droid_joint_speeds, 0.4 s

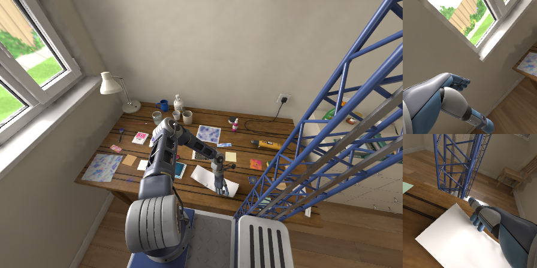R joints 71 96 -45 97 59 43 150, -7 -448 40, -45 -12 -88, 19 95 -23, 0, tips 54 80 67, 20 68 88, 4 71 93, -11 66 89. L joints -7 7 31 106 -38 43 59, 623 -100 595, 0 0 -100, -100 0 0, 81, tips 13 10 103, 18 -89 104, 3 -89 105, -11 -90 102. Torso joints 727. Camera 75 -77 964, 11 -63 -77, -99 -17 0

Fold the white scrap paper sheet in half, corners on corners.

[0.11, -0.15, -0.09, 0.16, -0.04, -0.03, -0.21, 1.00, 0.000, 0.000, 0.000, 0.000, 0.000, 0.000, 0.000, 0.000, 0.000, 0.000, 0.000, 0.000, 0.00, 0.00, 0.00, 0.00, 0.00, 0.00, 0.00, 0.00, 0.000, 0.000, 0.000, 0.000, 0.000, 0.000, 0.000, 0.000, 0.000, 0.000, 0.000, 0.000, 0.000]
